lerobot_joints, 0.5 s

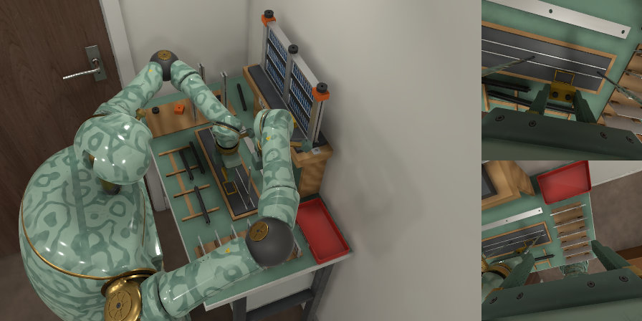R joints 130 8 -101 83 -94 106 -141, 475 12 279, 0 0 -100, 0 -100 0, 110. L joints 104 51 -100 123 -123 100 44, 420 202 94, -1 1 -100, 5 -100 -1, 43. Torso joints 262. Base. Camera 176 -625 1259, 20 58 -79, 95 -32 1
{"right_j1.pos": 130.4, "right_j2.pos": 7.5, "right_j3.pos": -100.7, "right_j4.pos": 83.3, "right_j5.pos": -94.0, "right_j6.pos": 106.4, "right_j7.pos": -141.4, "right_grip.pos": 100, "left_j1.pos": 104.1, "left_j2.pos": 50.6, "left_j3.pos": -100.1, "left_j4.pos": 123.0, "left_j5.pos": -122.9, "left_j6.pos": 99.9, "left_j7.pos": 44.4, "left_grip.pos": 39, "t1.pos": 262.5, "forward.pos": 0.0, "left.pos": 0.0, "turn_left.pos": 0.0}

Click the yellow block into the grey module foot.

{"right_j1.pos": 130.5, "right_j2.pos": 7.6, "right_j3.pos": -100.6, "right_j4.pos": 83.3, "right_j5.pos": -93.9, "right_j6.pos": 106.4, "right_j7.pos": -141.5, "right_grip.pos": 100, "left_j1.pos": 99.5, "left_j2.pos": 49.2, "left_j3.pos": -103.6, "left_j4.pos": 121.1, "left_j5.pos": -126.3, "left_j6.pos": 93.5, "left_j7.pos": 47.7, "left_grip.pos": 30, "t1.pos": 261.5, "forward.pos": -0.1, "left.pos": 0.0, "turn_left.pos": 0.0}
